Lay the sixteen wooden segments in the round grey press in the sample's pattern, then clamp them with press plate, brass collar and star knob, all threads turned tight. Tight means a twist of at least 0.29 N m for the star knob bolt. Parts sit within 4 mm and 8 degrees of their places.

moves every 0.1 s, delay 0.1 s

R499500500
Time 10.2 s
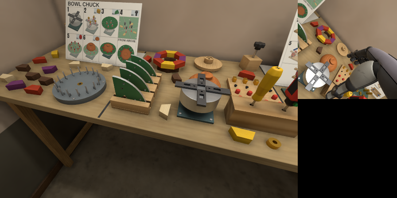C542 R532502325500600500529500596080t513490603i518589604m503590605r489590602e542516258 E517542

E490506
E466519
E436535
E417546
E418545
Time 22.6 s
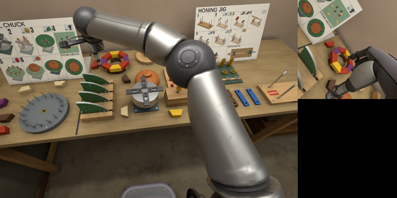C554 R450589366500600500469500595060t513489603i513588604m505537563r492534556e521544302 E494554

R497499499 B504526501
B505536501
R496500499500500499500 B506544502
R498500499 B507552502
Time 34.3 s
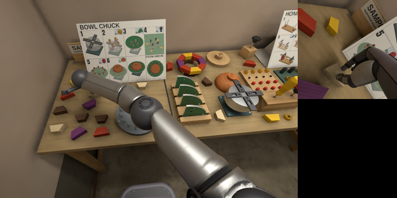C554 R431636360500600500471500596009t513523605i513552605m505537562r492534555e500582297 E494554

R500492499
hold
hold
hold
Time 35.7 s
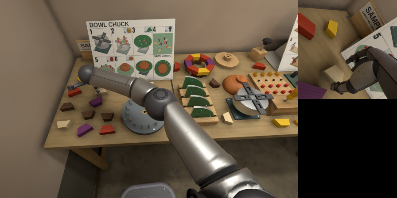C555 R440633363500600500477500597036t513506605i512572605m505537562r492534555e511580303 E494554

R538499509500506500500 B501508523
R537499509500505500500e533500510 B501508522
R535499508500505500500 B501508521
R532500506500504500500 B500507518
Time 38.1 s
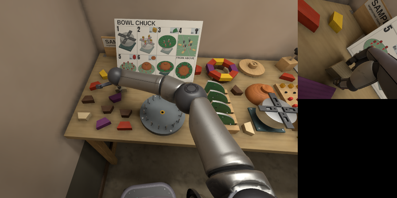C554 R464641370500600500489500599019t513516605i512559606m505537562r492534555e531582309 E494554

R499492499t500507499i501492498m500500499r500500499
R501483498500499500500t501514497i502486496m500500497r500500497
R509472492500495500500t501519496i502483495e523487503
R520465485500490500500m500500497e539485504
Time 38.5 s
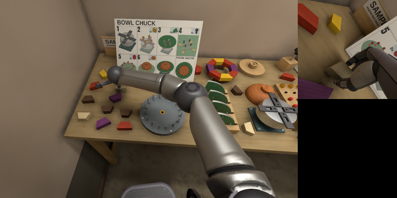C554 R464638369500600500489500599017t513517605i512557605m505537561r492534553e532581309 E494554

R535461476500484500500t501519495i503483495m500500497r500500498
R547462468500479500500r500500498
R555465462500476500500m500500497r500500498
R558469458500474499500e582486477
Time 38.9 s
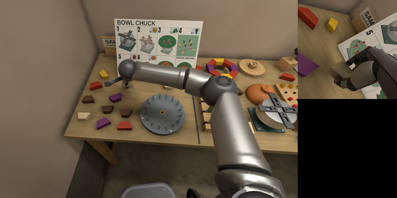C554 R476626362500600500470500595016t513518604i513557605m505537557r492534551e549575309 E494554

R559475457499473499500i502482494m500500498r500500498
R560482456499473499500m500500498
R562491456499472500500
R563498455499472500500t502517496m500501498r500501498
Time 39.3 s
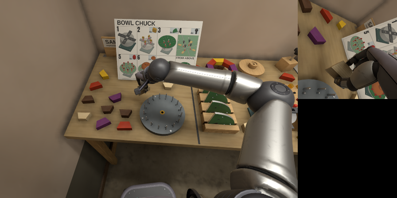C554 R496618348500600500442500582016t513518604i512557605m506537554r492534549e576571300 E494554

R563504455499472500500e559505441
R561507456499473499500e550507440
R553511462499476500500
R543514469499480500500r500501500
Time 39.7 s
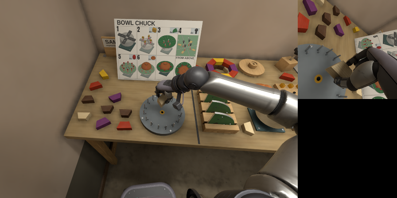C554 R518619333501600500420500559017t513518605i512557605m505538553r492535547e596571282 E494554

R529515478499486500500
R518514486499491499500
R509509493
R503505497500498500500
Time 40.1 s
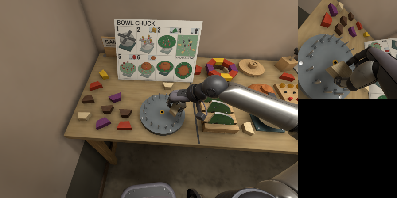C554 R528624326501600500411500546017t513518605i512557605m505538553r492536547e604573269 E494554

R501501499500499500500
hold
hold
R498507500500499500500t500518496
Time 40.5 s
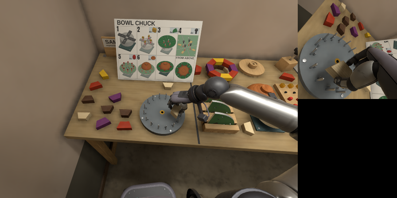C554 R529625326500600500410501544017t513518605i512557605m505538553r492536547e604573268 E494554

R498515501500498499500
R498524500
R499526500
R499522500
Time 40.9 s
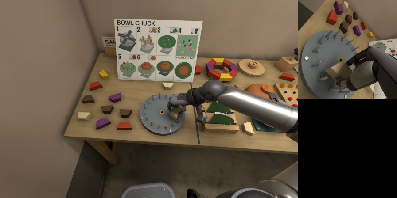C554 R528630326501600500410501543017t512518605i512557605m505538553r492536547e604574269 E494554

R500516499
R500509499
R500505499
hold
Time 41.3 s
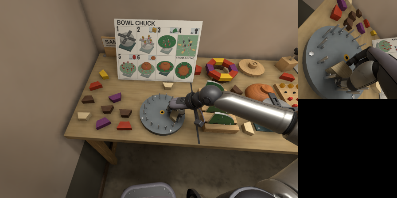C554 R528636326501600500410501543017t512518605i512557605m505538553r492536547e603575270 E494554

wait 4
R499500500
hold
hold
Rt501509498i502491498
R499499500t500501500i500500501
R499498500t500499500i500502500
R499497500t500497500i500502500
R499493500t500496500i500503499
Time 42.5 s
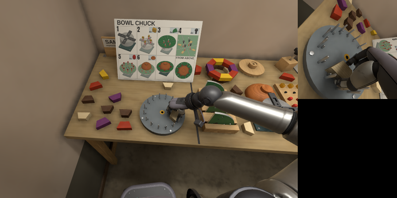C554 R529636326501600500410501543019t512517605i512559606m505538553r492536547e603575270 E494554

R499488500t500493500i500508500m500499502r500499502
R499481500t500490500i500513500m500499505r500499504
R501475499t500493500m500498506r500498505
R510466497500498501500m500499506r500499505
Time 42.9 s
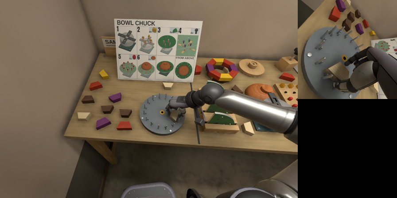C554 R529632326501600500410501543029t512510605i512567606m505537555r492535549e604574270 E494554

R522459495500497501500m500500504r500499504
R536451493500495500500m500501503r500500503
R547447491500493500500
R556451490500492500500
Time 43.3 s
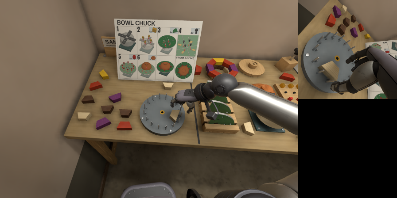C554 R535620325501600500408501540036t512506605i512573605m505536561r492534555e606572263 E494554

R563459489500491500500
R570473487500491500500
R575486486500490500500
R579497486499490500500
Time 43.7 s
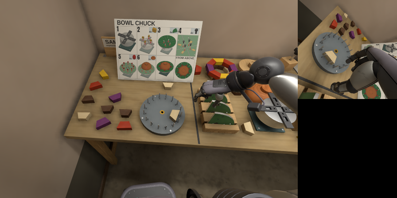C554 R555605322500600501405500531036t512506605i512573605m505537562r492534555e609571251 E494554

R579505486499490500500
R577516487499490499500
R572529487499491499500e501499491
R563545489499492499500
